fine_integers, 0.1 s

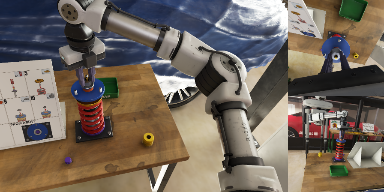R 795 123 1013, 0 0 -100, 30 -95 0, 23. Camera 321 185 1446, 60 -34 -73, -40 -91 10
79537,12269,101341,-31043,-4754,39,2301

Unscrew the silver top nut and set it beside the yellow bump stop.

79533,12290,101417,-29764,-9935,-86,3401
